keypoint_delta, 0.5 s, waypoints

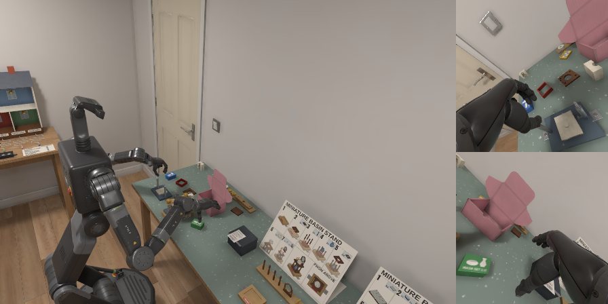R -26 1015 1182, 31 94 16, 65 -33 69, 96, tips 15 -12 123, 21 106 124, 4 106 125, -13 107 122, -28 104 102. L -355 1024 1559, 14 98 13, -74 19 -65, 33, tips 15 -22 124, 24 -70 126, 6 -70 125, -10 -40 66, -21 -39 59. Base. Camera 1167, 4 47 88, 100 -8 0

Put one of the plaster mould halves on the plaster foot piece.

R500500501499499499499499499t500500500i500500500m500500500r500500500l500500500 L470470603521498525507489523t500498500i500502500m500500500r500499500l500500501 B500500500
